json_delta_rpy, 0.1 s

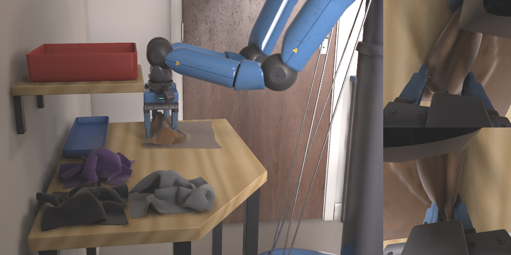R 542 -87 22, 0 9 -100, 100 -1 0, 24. L 549 28 25, 0 -9 -100, -100 0 0, 66. Base. Camera 638 1354 402, -13 -96 -27, -99 13 0

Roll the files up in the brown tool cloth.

{"right": {"grip": 0.23}, "left": {"position": {"x": 0.0, "y": -0.1, "z": -1.7}}}
